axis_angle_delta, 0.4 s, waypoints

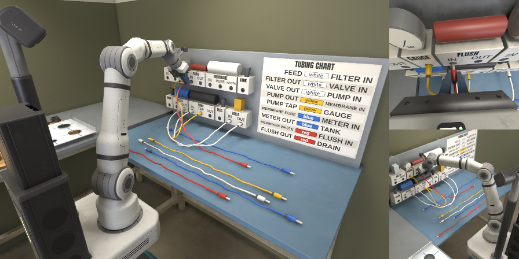R 659 200 262, 60 2 -80, 1 -100 -1, 13. Camera -255 -664 531, 68 61 -40, 66 -75 -2

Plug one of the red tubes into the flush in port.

position: 1.1 0.0 0.0; rotation: 0.12 -0.15 -0.98 0.2; gripper: 0.0
